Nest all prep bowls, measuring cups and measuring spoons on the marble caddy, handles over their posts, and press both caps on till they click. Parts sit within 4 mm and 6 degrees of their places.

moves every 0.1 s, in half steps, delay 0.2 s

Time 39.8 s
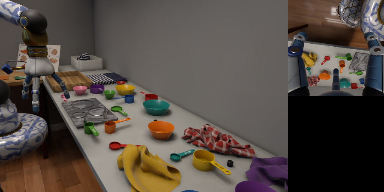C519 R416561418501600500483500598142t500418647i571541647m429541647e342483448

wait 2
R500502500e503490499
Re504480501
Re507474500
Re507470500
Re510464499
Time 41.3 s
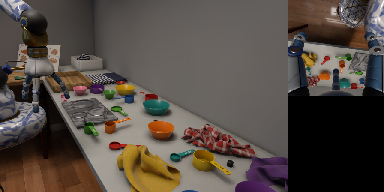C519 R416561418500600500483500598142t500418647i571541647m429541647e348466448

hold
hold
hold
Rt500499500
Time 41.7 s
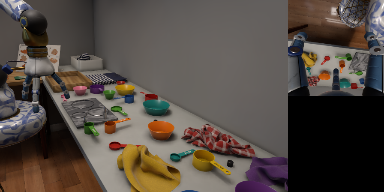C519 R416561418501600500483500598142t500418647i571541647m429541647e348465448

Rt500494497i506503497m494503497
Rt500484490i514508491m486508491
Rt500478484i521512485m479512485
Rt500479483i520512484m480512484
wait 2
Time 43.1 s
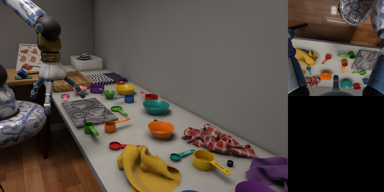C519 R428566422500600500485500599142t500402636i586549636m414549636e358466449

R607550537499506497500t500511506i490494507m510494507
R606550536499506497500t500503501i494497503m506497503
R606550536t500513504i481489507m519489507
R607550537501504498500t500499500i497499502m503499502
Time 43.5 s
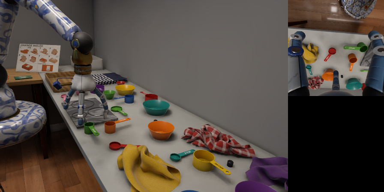C519 R451576430499600500489500599142t500416645i575543644m425543644e383472452

R607550537501506496500t500499500i500500501m500500501
R606550536501506496500t500496499
R599546535499506497500
R592542532499506497500
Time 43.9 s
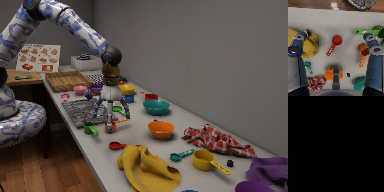C519 R474587438499600500493500600142t500417646i570540647m430540647e404484455

R570532525e548560510
R546520514502502497500e531542508
R523508505e512520503
Re503502499
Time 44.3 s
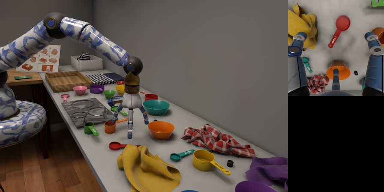C519 R492596444499600500496500600142t500417646i571541647m429541647e419500458

hold
hold
B500500501
B504501509
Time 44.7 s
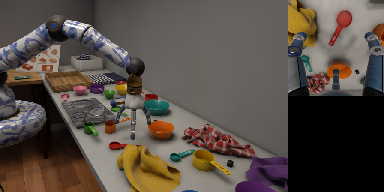C519 R494596445500600500497500600142t500417646i571541647m429541647e420503458

B510502524
B516503540
B521505552
B524506561
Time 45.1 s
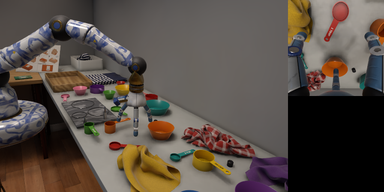C519 R497596454500600501492499600142t500417646i571541647m429541647e422502462

B526506565
B525506564
B523506558
B519505548
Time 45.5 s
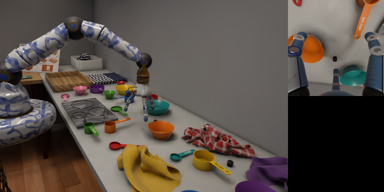C519 R503596489500600500473500596142t500417646i571541647m429541647e428502482

B514503534
B507501517
R499498497500500500500
hold
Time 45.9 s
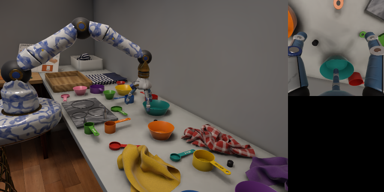C519 R503596513500600500461500592142t500418646i571541647m429541647e430502499

hold
R500518500
R498536499
R500548500
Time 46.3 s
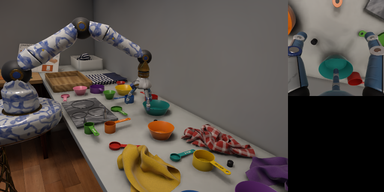C519 R503597513500600500461500592142t500418646i571541647m429541647e430502500

R500552500
R496540495
R491526489
R482512476
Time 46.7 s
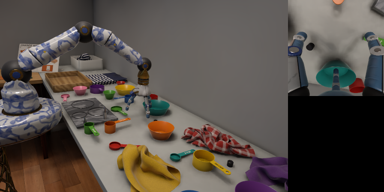C519 R503607513500600500461500592142t500418646i571541647m429541647e432507500

R474502463
R472498462
R478498471
R488500485
